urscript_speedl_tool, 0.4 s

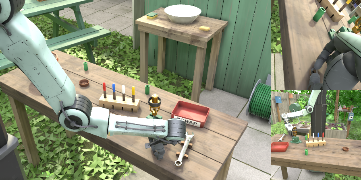R 78 908 862, 0 100 0, -28 0 96, 4, tips 22 39 129, 25 69 131, 8 55 75, -14 52 67. Camera 911, -1 56 83, 100 1 0

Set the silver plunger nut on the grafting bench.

speedl(in_tool([0.000, 0.000, 0.000, 0.00, 0.00, 0.00]), a=5)
rq_move(230)
set_thumb([0.000, -0.014, 0.001])
set_index([-0.003, 0.014, 0.000])
set_middle([0.000, -0.001, 0.005])
set_ring([-0.001, -0.001, 0.003])
